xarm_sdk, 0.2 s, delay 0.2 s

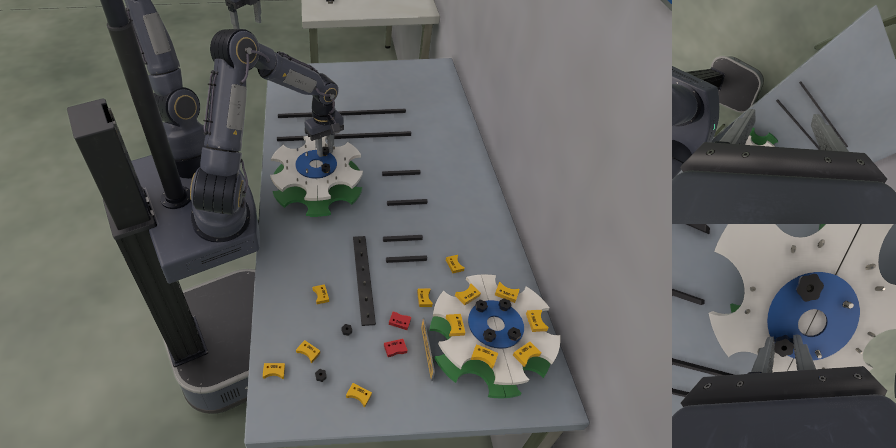R 443 -10 967, 0 0 -100, -100 -4 0, 26. L 365 387 1222, 0 0 -100, 92 39 0, 81. Base. Camera -81 -1185 2036, 29 61 -74, 90 -44 -1
right.set_servo_cartesian([443.2, -9.6, 966.9, 179.8, -0.1, -87.6])
right.set_gripper_position(204)
left.set_servo_cartesian([364.9, 387.4, 1221.9, -180.0, -0.3, 113.1])
left.set_gripper_position(628)
base.move(0.0, 0.0, 0.0)

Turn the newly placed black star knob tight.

right.set_servo_cartesian([442.9, -9.1, 967.2, 179.8, 0.0, -88.4])
right.set_gripper_position(289)
left.set_servo_cartesian([364.7, 387.5, 1221.8, -180.0, -0.4, 113.1])
base.move(-0.1, 0.1, 0.0)
